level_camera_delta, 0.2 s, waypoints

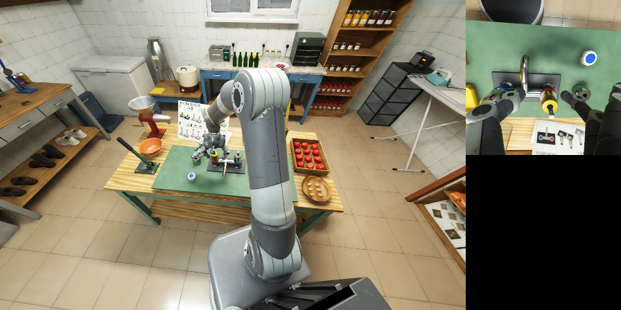R -99 688 588, -4 100 1, -99 -4 10, 68, tips 0 -47 176, 30 125 157, 0 44 178, -30 124 157. Base. Head -19 49. Camera 896, 0 75 66, 100 0 0

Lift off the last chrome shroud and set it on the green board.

R543480514500500499501t500500500i500500500m500500500r500499500 B500500500 E500500
